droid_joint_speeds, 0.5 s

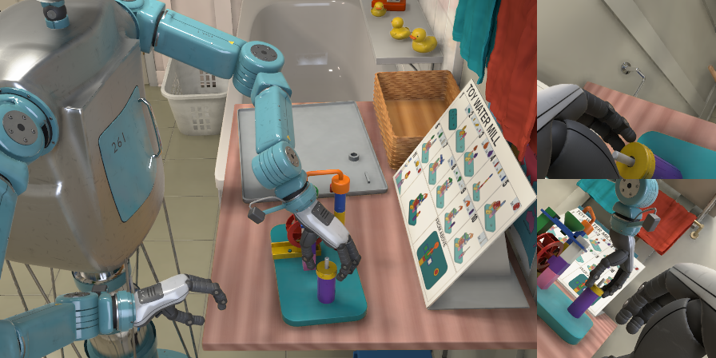R joints 40 74 -110 130 -80 -57 124, 310 -205 98, 60 30 -74, 66 34 67, 36, tips 15 21 125, 21 72 125, 5 73 126. L joints 74 4 -94 80 37 -67 73, 505 -75 100, -1 0 -100, -96 27 1, 45, tips 15 -17 124, 21 -76 125, 4 -77 126. Torso joints 398. Base. Camera 578 -925 930, -16 79 -59, 98 18 -4

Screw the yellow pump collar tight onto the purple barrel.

[0.00, 0.00, 0.00, 0.01, 0.01, 0.00, -0.02, 0.62, 0.000, 0.000, 0.000, 0.000, 0.000, 0.000, 0.000, 0.000, 0.000, -0.11, -0.64, 0.18, -0.87, -0.08, -0.89, 1.12, 0.53, 0.000, 0.000, 0.000, 0.000, 0.000, 0.000, 0.000, 0.000, 0.000, -0.001, 0.000, 0.000, 0.000]
